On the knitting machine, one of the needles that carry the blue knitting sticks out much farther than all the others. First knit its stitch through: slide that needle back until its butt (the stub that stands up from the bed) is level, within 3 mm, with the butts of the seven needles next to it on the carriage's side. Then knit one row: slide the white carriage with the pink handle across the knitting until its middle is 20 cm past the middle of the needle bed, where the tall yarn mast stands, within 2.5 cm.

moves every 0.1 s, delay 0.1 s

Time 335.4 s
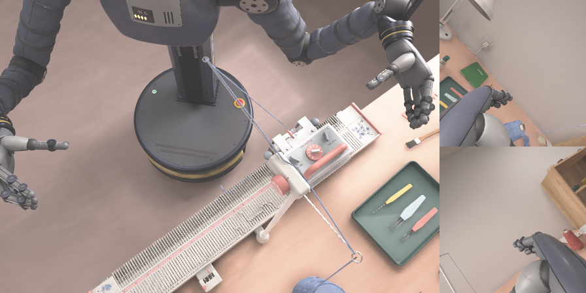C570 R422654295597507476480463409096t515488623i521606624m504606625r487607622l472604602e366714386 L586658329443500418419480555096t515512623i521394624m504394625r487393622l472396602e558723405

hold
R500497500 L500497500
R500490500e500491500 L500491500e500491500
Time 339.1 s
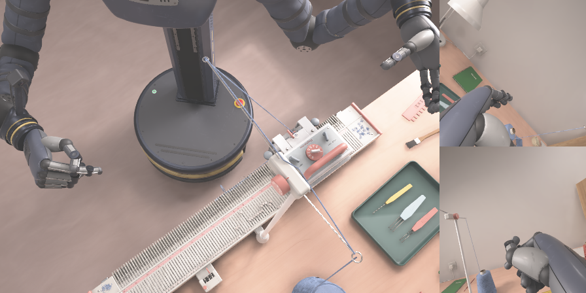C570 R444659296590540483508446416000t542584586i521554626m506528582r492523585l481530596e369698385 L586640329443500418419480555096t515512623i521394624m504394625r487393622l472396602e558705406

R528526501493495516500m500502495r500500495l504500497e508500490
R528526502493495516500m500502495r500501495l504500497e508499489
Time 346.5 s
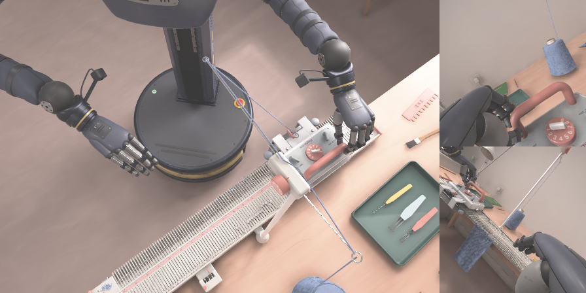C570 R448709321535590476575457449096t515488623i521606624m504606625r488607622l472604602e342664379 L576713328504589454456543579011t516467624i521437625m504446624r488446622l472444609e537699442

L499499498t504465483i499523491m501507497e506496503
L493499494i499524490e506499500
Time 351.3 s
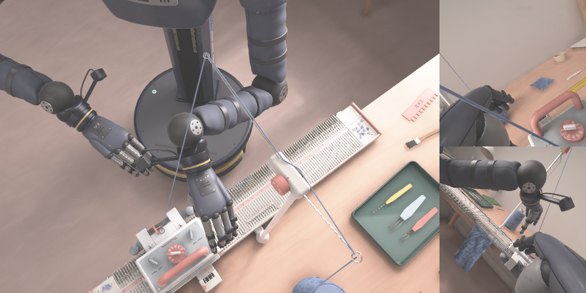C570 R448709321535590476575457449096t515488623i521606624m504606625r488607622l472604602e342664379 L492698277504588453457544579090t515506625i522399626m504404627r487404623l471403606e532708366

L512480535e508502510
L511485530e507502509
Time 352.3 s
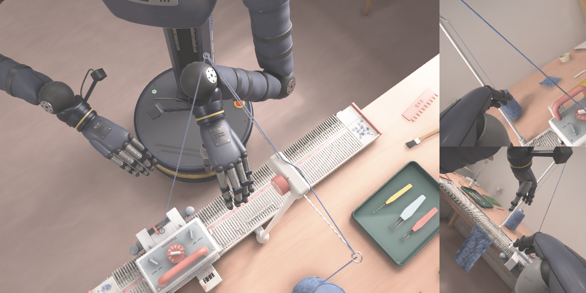C570 R448709321535590476575457449096t515488623i521606624m504606625r488607622l472604602e342664379 L499687296504588453457543579096t515512623i521394624m504394625r487393622l472395602e537709371

hold
hold
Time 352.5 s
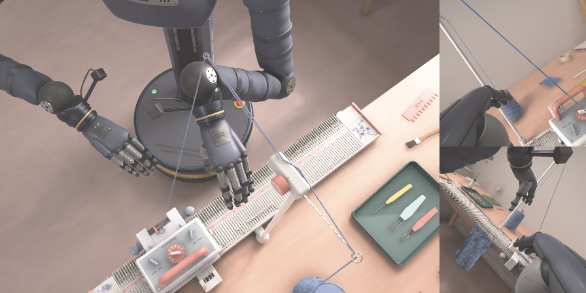C570 R448709321535590476575457449096t515488623i521606624m504606625r488607622l472604602e342664379 L499687296504588453457543579096t515512623i521394624m504394625r487393622l472395602e537709372

hold
hold
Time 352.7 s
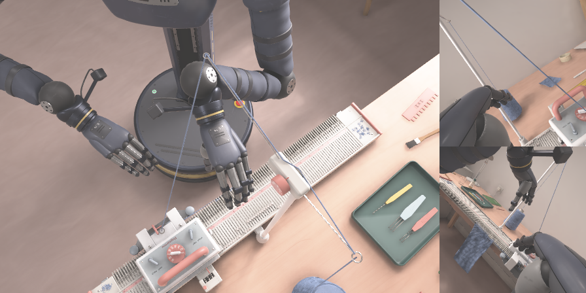C570 R448709321535590476575457449096t515488623i521606624m504606625r488607622l472604602e342664379 L499687297504588453457543579096t515512623i521394624m504394625r487393622l472395602e537709372

hold
hold
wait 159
done
